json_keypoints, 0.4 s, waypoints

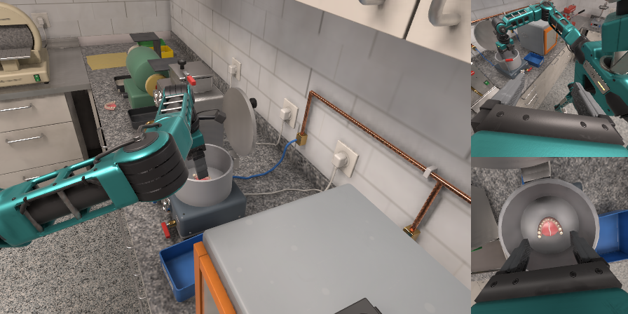R 496 -400 174, 14 -13 -98, -70 -71 0, 79. L 312 81 434, -24 -86 -45, -94 32 -12, 94. Camera -110 -690 706, 77 23 -60, 33 -94 6
{"right": {"points": [479.4, -383.4, 292.2, 530.5, -364.6, 174.5, 461.0, -434.5, 174.4]}, "left": {"points": [339.8, 184.4, 487.9, 258.0, 99.4, 426.7, 365.0, 62.7, 440.9]}}

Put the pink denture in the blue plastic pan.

{"right": {"points": [486.1, -391.1, 232.9, 538.4, -372.9, 115.6, 469.0, -442.9, 115.3]}}
